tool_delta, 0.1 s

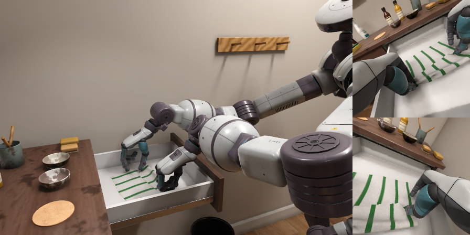R -179 516 933, -3 99 -13, -99 -5 -16, 18, tips 21 31 153, 23 85 155, 9 55 93. L -29 517 776, -6 99 10, 88 0 48, 0, tips 21 -46 153, 24 -70 155, 8 -54 93. Camera 1275, 0 31 95, 100 1 0

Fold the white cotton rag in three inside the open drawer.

R498520491500500500501t500500500i500500500m500501500 L500500500500500500501t500500500i500500500m500500500
